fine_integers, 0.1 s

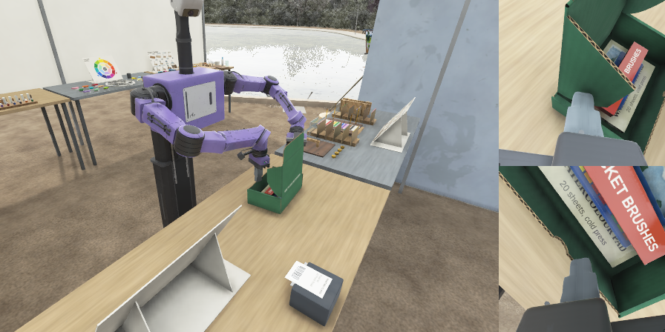R 429 34 866, 0 0 -100, 94 -35 0, 0. L 522 212 930, 38 -66 -65, -87 -50 0, 0. Base. Camera 995 -863 1514, -50 72 -48, 82 58 3
42850,3365,86611,25778,17954,21,0,52158,21152,92995,21836,-12685,10138,0,0,0,0

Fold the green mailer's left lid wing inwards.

42990,3347,85965,25801,17967,38,0,53743,17272,93194,21754,-12673,10121,0,5,-2,-3
